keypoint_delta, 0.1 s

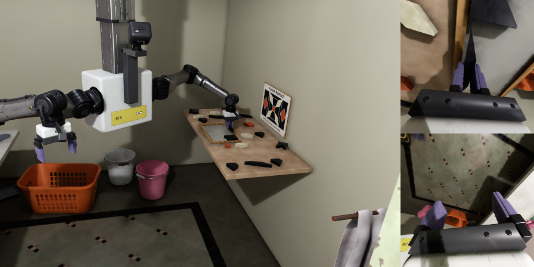R -449 506 973, 0 100 0, -69 0 -73, 94. L 235 759 1964, 0 100 0, -97 0 -25, 17. Base. Camera 1636, 2 39 92, 100 -6 0

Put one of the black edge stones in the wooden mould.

R500500500 L500500500509500502492500498 B500500500
